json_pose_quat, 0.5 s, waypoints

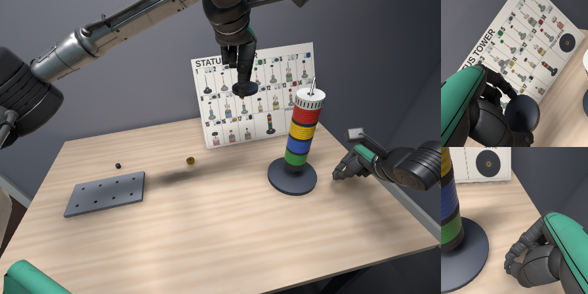R 593 -66 821, 3 38 -93, 100 -7 0, 0, tips 15 39 123, 17 51 125, 6 44 68, -10 41 61, -21 40 55. L 567 179 1051, 0 0 -100, -98 -18 0, 35, tips 16 -11 125, 15 -78 125, 6 -44 64, -10 -42 58, -22 -41 52. Base. Head 25 33. Camera 158 37 1256, 66 35 -67, 41 -91 -7
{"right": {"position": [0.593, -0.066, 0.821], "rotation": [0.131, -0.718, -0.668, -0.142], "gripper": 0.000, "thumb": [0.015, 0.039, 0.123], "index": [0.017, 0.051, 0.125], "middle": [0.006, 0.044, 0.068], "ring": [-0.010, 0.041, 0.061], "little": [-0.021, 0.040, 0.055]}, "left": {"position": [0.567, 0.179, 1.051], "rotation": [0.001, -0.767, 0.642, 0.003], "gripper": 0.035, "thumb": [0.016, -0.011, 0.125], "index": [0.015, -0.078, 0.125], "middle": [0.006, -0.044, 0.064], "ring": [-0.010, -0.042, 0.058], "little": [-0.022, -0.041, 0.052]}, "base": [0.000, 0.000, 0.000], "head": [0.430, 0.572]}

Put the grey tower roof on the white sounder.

{"right": {"thumb": [0.015, 0.042, 0.122], "index": [0.017, 0.047, 0.124]}, "left": {"position": [0.588, 0.095, 1.090], "rotation": [0.003, -0.767, 0.642, -0.003], "gripper": 0.020, "thumb": [0.015, -0.019, 0.124], "index": [0.016, -0.071, 0.124], "little": [-0.021, -0.041, 0.053]}}
